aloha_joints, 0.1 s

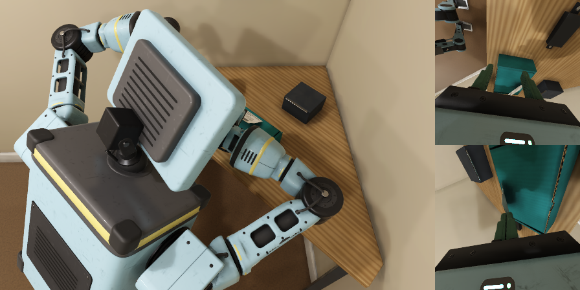R joints 124 22 -85 122 -136 87 4, 529 8 152, 74 24 -63, -65 2 -76, 0. L joints 142 54 -94 107 -67 79 -39, 505 207 172, 6 -34 -94, 100 -2 7, 60. Torso joints 316. Base. Camera 26 -382 945, 40 39 -83, 69 -73 -1
[2.485, 0.944, -1.648, 1.863, -1.166, 1.383, -0.683, 0.54, 2.166, 0.384, -1.476, 2.124, -2.380, 1.510, 0.069, 0.00, 0.316, 0.000, 0.000, 0.000]

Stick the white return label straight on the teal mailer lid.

[2.485, 0.944, -1.648, 1.863, -1.166, 1.383, -0.683, 0.54, 2.135, 0.381, -1.503, 2.153, -2.426, 1.523, 0.103, 0.00, 0.316, 0.000, 0.000, 0.000]
